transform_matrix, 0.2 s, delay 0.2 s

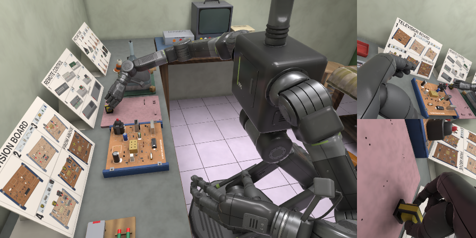R 625 -374 32, 66 0 -75, 0 100 0, 14, tips 15 26 124, 15 66 125, 6 44 72, -9 40 64, -21 39 57. L 277 351 281, 9 -96 -27, -99 -8 -7, 96, tips 15 12 123, 21 -106 124, 4 -106 125, -13 -107 122, -28 -104 102. Base. Camera 414 658 685, -11 -79 -60, -99 15 -1
right matrix: -0.753 0.003 0.658 0.625 0.005 1.000 0.001 -0.374 -0.658 0.004 -0.753 0.032; gripper: 0.014; thumb: 0.015 0.026 0.124; index: 0.015 0.066 0.125; middle: 0.006 0.044 0.072; ring: -0.009 0.040 0.064; little: -0.021 0.039 0.057
left matrix: -0.047 -0.995 0.093 0.277 -0.271 -0.077 -0.959 0.351 0.961 -0.070 -0.266 0.281; gripper: 0.096; thumb: 0.015 0.012 0.123; index: 0.021 -0.106 0.124; middle: 0.004 -0.106 0.125; ring: -0.013 -0.107 0.122; little: -0.028 -0.104 0.102
base: 0.000 0.000 0.000

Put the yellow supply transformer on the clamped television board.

right matrix: -0.753 0.004 0.658 0.625 0.005 1.000 0.000 -0.375 -0.658 0.004 -0.753 0.035; gripper: 0.000; thumb: 0.016 0.032 0.123; index: 0.016 0.058 0.124; middle: 0.006 0.044 0.066; ring: -0.010 0.040 0.059; little: -0.021 0.040 0.053
left matrix: -0.046 -0.995 0.093 0.277 -0.270 -0.077 -0.960 0.351 0.962 -0.069 -0.265 0.281
